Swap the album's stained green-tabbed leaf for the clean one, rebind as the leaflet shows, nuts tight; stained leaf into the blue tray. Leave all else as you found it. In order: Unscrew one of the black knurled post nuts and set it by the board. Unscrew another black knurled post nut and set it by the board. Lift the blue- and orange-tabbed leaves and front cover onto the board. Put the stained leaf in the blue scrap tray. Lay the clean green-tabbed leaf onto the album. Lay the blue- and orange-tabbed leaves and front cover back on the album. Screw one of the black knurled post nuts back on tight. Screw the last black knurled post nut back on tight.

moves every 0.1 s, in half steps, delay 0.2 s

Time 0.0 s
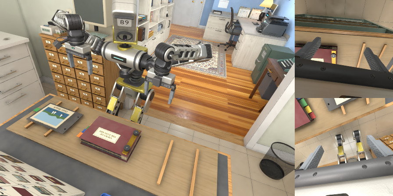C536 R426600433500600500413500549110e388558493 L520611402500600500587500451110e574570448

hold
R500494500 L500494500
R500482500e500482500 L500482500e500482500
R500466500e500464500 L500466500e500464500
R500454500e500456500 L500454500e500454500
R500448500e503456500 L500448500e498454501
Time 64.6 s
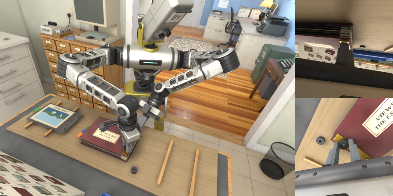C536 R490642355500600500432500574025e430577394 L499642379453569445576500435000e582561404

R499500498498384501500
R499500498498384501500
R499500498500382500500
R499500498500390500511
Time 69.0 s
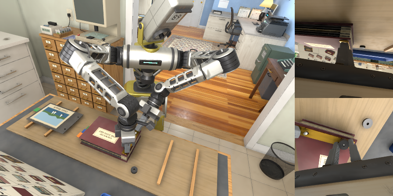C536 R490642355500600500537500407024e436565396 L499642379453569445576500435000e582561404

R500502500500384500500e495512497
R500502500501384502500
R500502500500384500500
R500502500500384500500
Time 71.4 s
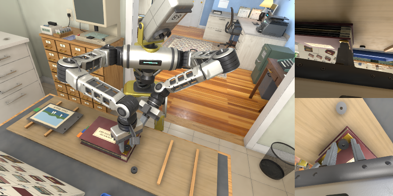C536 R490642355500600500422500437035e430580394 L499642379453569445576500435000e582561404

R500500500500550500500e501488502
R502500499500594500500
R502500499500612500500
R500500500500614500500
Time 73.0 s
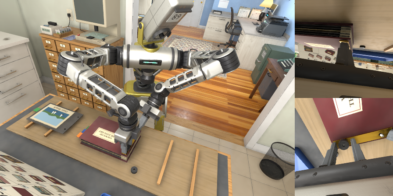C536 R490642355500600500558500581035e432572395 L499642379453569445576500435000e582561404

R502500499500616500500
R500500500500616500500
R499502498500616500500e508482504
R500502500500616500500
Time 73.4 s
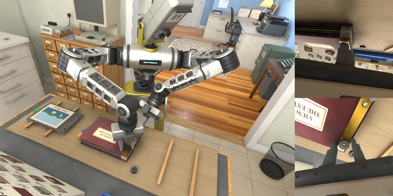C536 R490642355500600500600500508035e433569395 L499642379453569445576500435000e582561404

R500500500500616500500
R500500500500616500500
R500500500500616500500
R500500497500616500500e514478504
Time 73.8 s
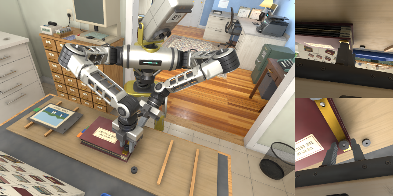C536 R490642355500600500569500428035e435566396 L499642379453569445576500435000e582561404

R500500500500616500500
R500500500500608500500
R500500500500568500500
R500500497500524500500
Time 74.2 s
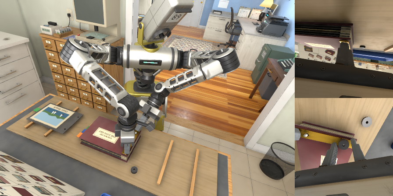C536 R490642355500600500490500401035e438561397 L499642379453569445576500435000e582561404

hold
hold
R500502500500452500465
R500502500500402500500
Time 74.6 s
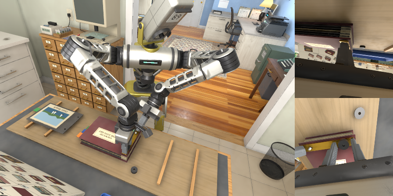C536 R490642354500600500470500405035e438561397 L499642379453569445576500435000e582561404

R497502500500384500500
R497502500500384500500
R499502498500384500500
R499502498500384500500
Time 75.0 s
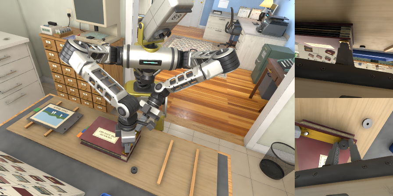C536 R490642355500600500537500407025e435565396 L499642379453569445576500435000e582561404

R499502498500384500500e495514497
R499502498501384502500
R499502498500384500500
R499502498500384500500
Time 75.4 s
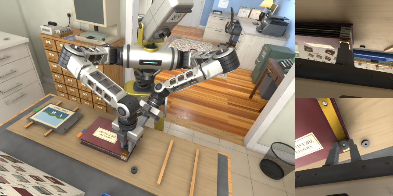C536 R490642355500600500595500469025e434569396 L499642379453569445576500435000e582561404

R499502498500384500500
R499502498500384500500e496510498
R499502498498384501500
R500502500498384501500
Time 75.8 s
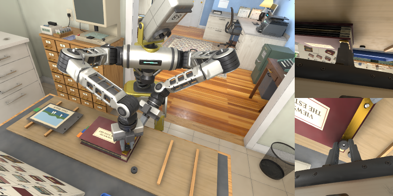C536 R490642355500600500585500553025e432572395 L499642379453569445576500435000e582561404

R500502500500384500500
R500502500500384500500
R500502500500382500500
R500502500500382500500e497508500
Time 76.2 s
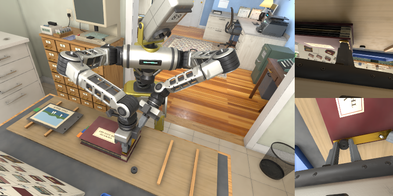C536 R490642355500600500513500599025e431575395 L499642379453569445576500435000e582561404

R500502500500384500500
R500502500498384501500
R500502500500384500500
R500502500500384500500e499508498
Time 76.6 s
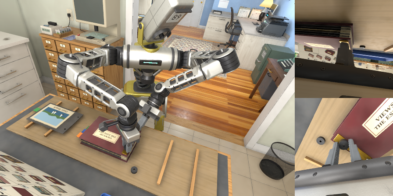C536 R490642355500600500432500573025e430577395 L499642379453569445576500435000e582561404

R500502500500384500500
R500502500500384500500
R500500500501384502500
R500498500501392502500e500504500
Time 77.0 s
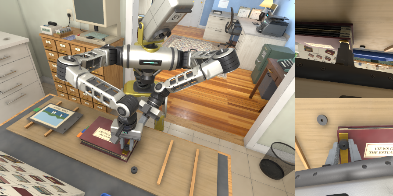C536 R490642355501600500400501495025e430579394 L499642379453569445576500435000e582561404

R500490500500432500500
R500480500500476500500
R500484500
hold
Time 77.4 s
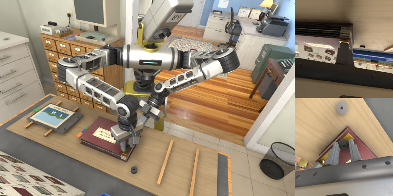C536 R490641355500600500422500437025e430579394 L499642379453569445576500435000e582561404

R499498498
hold
hold
hold
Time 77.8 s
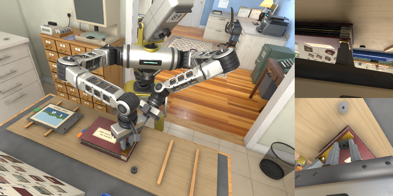C536 R490639355500600500422500437025e430579394 L499642379453569445576500435000e582561404

R516500494500508500500 L501500502511486507500
R534502488500520500500 L500490503524470517500
R556508483500534500500 L495482504535450530500
R566518479500542500500 L490478510543434540540
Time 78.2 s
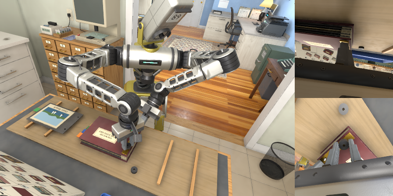C536 R493639353500600501418500443025e433579393 L499641379455571446582510444000e583561404

R551542484500538500500 L486482514548424543540e500526490
R526564491499530498500 L481490518548420543540e490532485
R507560496499520498500 L475496520546420543540e482540481
R500542500500512500500 L474500522544418544540e472542482
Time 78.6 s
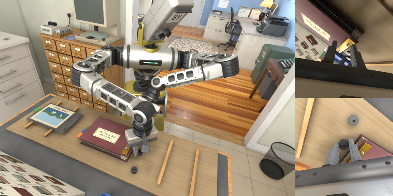C536 R504648350500600501405500467025e444583390 L496637382461576448588548504043e583567401

R500526500 L477502522543414542537
R500514500498502501510 L475502523540414542500
R500506500 L475502523537414542500
R498498501 L477504522536412540500
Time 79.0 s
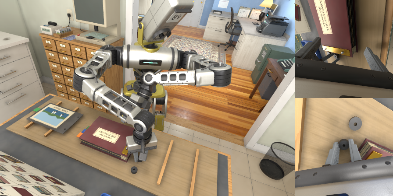C536 R504654350500600500404500473035e445587390 L490637387468581451546558567110e577577397

R498482501502502499500 L478504521536410540500e458536493
R500460500503504497500 L478504521535408539500
R498434501506508498500 L481506518531408537500
R488420502510514497540e494458505 L483508517529408535500
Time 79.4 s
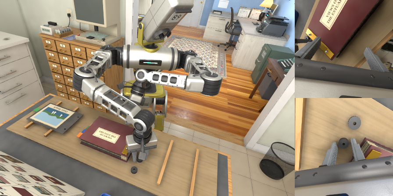C536 R504650350501600501403501474035e445585390 L486638391475586455474539588110e568586396

R453434503517524496540 L486510514526410535500
R413462502525534495540 L489510512524414532500
R386484500529542494535 L494510505518434524500
R379496501532544497500 L498508501510456515500
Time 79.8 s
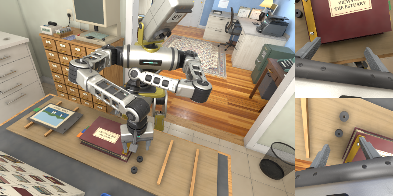C536 R494637351505599513400506492087e438579392 L483640394482589458417509555110e561595396

R389506504534542500500 L501504502505476506500
R404516504533540502500 L498502501
R436524504527532504500 L500502500500500500500
R468526503521522503500
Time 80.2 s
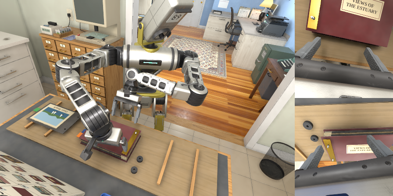C536 R470637351514593533404505526110e426583395 L482641395485590459407500536110e559598396

R491516502510512502500
hold
hold
hold
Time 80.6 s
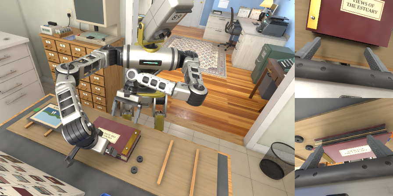C536 R465641351516590540407500537110e427586395 L482641395485590459407500536110e559598396

hold
hold
R500508500 L499508498
R500518500 L496516495
R501526502503498500500 L495522494
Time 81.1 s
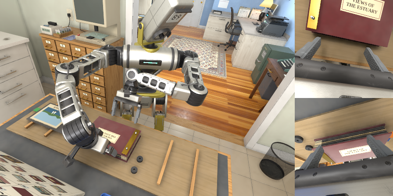C536 R465641351516590540407500536110e427586395 L482642395485590459407500536110e559598396

R501528502 L495526494
R501526504500500500500 L498526494
R501522504 L498522494
R501516504 L499516496
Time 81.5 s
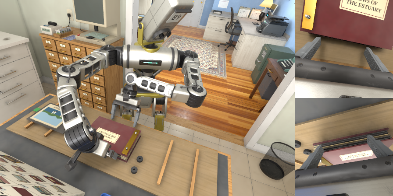C536 R466647352516590541407500536110e427589394 L481647393485590459407500536110e559601396

R501512502 L499514498
R500508500 L499510498
R501506502 L499506498
R501504504 L500502497
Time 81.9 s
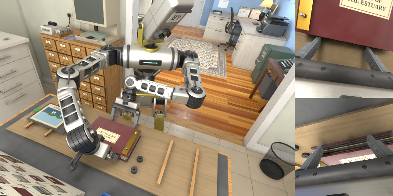C536 R466650352516590541407500536110e427590395 L481650393485590459407500536110e559603397

R502502506 L499500496
R502500506 L496500493
R502500506 L496500493
R502500509 L496500493
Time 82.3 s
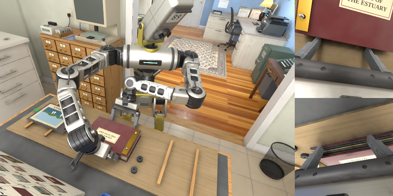C536 R466651353516590541407500536110e426591395 L481650392485590459407500536110e559603397

R502498509 L498498491
R502498506 L497496490
R504494505 L498494491498500501500
R504490505 L498490491
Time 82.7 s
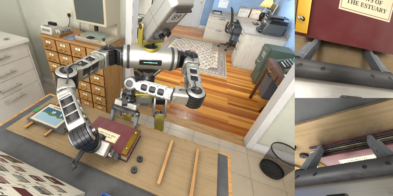C536 R466650354516590540407500536110e424590395 L481650391485591460407500536110e559602397

R505488506 L498486491
R504490507
hold
hold
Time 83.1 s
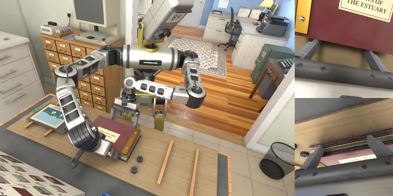C536 R466649354515591540407500536110e424589396 L480649391485591461407500536110e559602396

hold
R504492505 L499488493
R504482505 L498478494
R504478505e503486497 L498474494
R504476505e502486499 L498474494
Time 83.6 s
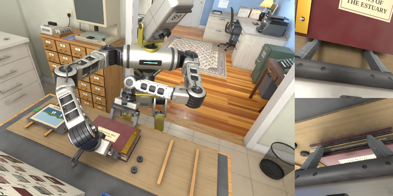C536 R466648354515590540407500536110e424589396 L480648391485591460407500536110e559601396

R504474505e502486499 L499472493
R504472505 L498472494
R504474505 L498474494
R505478506 L501478494
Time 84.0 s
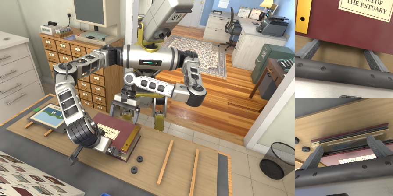C536 R466643354515590540407500536110e424585396 L480642391485590460407500536110e559598396

R505486506 L501484494
hold
L498496494
hold
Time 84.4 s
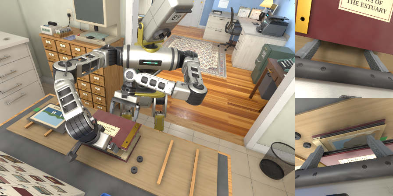C536 R466639354515591540407500536110e424584396 L481639391485590460407500536110e559597396

L499496493
R509492505502500499500 L506492492498502501500
R517486502502504499500 L518486488498506501500
R530488499503508497500 L536488481497510503500
R542494494503514497500 L554492474497514503500
